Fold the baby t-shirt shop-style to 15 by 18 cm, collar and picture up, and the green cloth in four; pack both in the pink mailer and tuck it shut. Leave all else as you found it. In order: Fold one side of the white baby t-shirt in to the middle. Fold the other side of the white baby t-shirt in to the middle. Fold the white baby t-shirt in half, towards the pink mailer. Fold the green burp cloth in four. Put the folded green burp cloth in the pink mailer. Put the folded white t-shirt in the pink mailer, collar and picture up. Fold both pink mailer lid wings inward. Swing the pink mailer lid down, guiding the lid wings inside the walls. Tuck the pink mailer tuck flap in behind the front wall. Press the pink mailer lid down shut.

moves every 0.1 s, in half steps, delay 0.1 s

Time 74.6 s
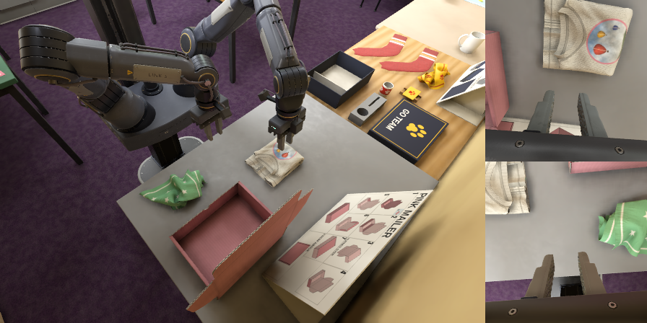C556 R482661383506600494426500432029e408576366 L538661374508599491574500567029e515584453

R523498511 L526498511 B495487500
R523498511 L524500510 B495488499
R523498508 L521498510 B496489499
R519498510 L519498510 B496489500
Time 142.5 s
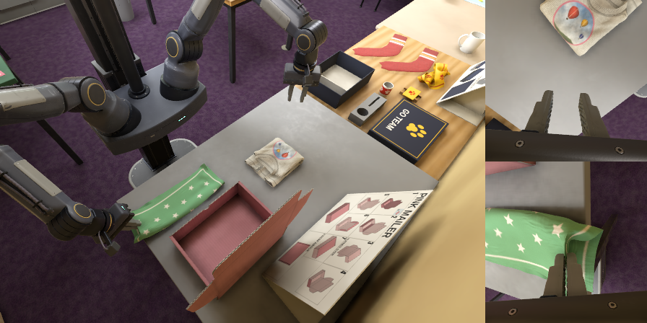C556 R421697322532590529434543439002e352597343 L551656420500600500401500513031e496572470

R497500500507500490500
R497502500507500490510
R499500501506500494507
R499498501504500496517
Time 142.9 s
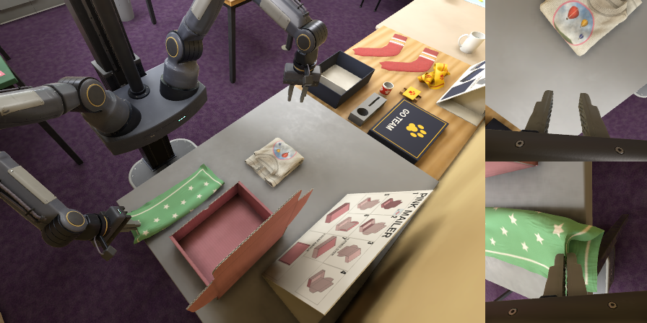C556 R421697321537587533436549441002e349601341 L551656420500600501401500513031e496572470

R499496501
R497498500503500497519
R496498499
R494496497503500497500
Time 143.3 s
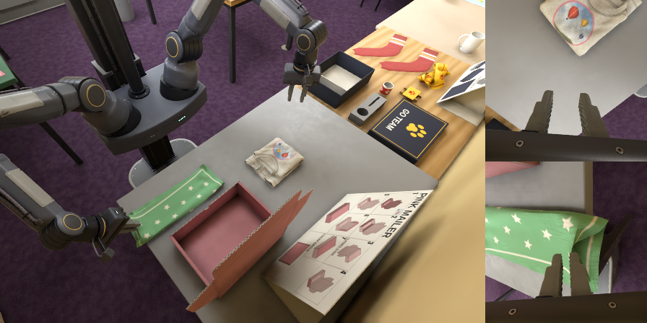C556 R421697321539585536437553442014e348602341 L551656420500600501401500513031e496572470

R491490494507500493500
R487486490511500489500
R480480483513500484500
R474476481514500483500e469532498
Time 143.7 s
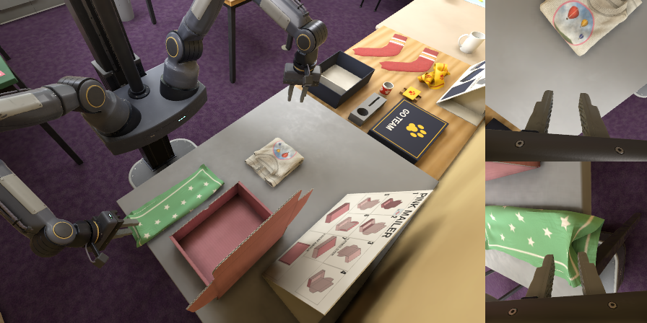C556 R419695319543581540441559445028e346605341 L551656420500600501401500513031e496572470

R474480481514500483500e470536496
R477484481515500484500
R479494482515500484500
R477502483517500483500
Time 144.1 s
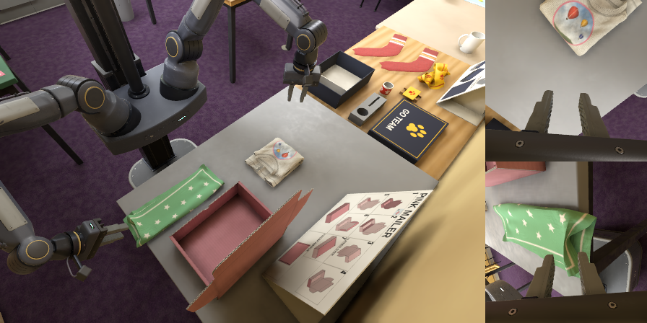C556 R414692314552570548448571452028e340611340 L551656420500600501401500513031e497572470

R479512485515500481500
R480516483515500481500
R480518483517500483500
R480518483517500483500
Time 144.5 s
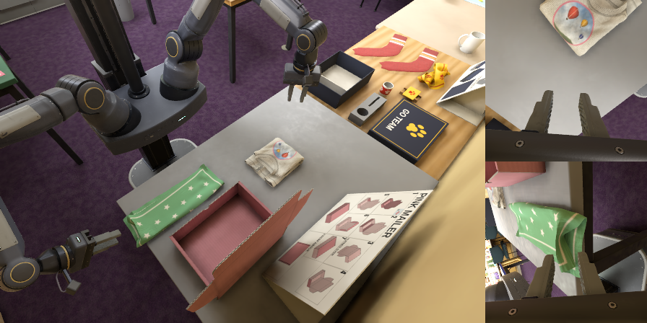C556 R409694311561557556458582461028e338622337 L551656420500600501401500513031e497572470

R483518486515500481500
R486516489515500481500
R490514493517500483500
R494508497515500484500
